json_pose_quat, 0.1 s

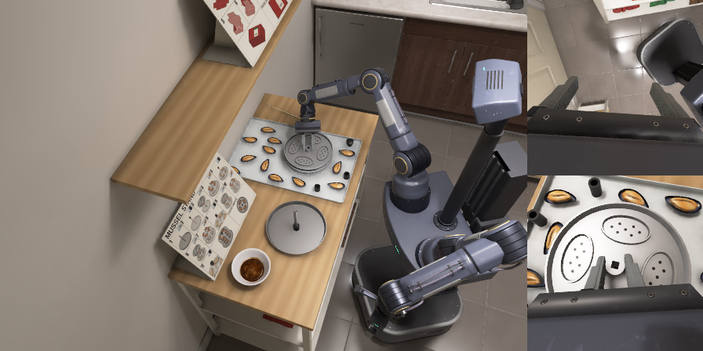R 409 -465 67, 13 63 -77, 98 -20 0, 27. L 377 342 181, 6 -6 -100, -70 -71 0, 110. Base. Camera 664 682 1503, -2 -59 -81, -98 16 -10
{"right": {"position": [0.409, -0.465, 0.067], "rotation": [0.216, -0.729, -0.593, -0.266], "gripper": 0.027}, "left": {"position": [0.377, 0.342, 0.181], "rotation": [0.016, 0.925, -0.378, 0.041], "gripper": 0.110}, "base": [0.000, 0.000, 0.000]}

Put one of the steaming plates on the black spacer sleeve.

{"right": {"position": [0.409, -0.465, 0.073], "gripper": 0.000}}
